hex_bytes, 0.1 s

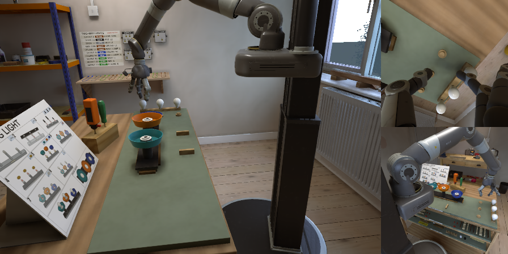R -279 333 1402, 0 100 0, -56 0 83, 57, tips 0 -41 176, 30 124 158, 0 39 178, -30 122 160. Base. Camera 476, -1 35 94, 100 3 0

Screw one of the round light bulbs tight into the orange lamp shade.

77491080E7FD80566AA02800800800800800800800800800800800800800800800
